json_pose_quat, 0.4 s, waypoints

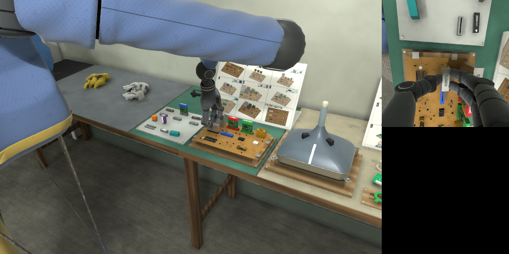R 761 -114 836, 16 3 -99, 97 16 16, 10, tips 0 -16 175, 15 17 177, -15 17 177. Base. Camera -98 -829 1520, 60 60 -53, 67 -74 -6
{"arm": {"position": [0.761, -0.114, 0.836], "rotation": [0.052, 0.645, 0.760, 0.063], "gripper": 0.010, "thumb": [0.000, -0.016, 0.175], "index": [0.015, 0.017, 0.177], "middle": [-0.015, 0.017, 0.177]}, "base": [0.000, 0.000, 0.000]}

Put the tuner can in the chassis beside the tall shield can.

{"arm": {"position": [0.762, -0.113, 0.840], "gripper": 0.000, "thumb": [0.000, 0.008, 0.163], "index": [0.015, -0.003, 0.169], "middle": [-0.015, -0.002, 0.170]}}
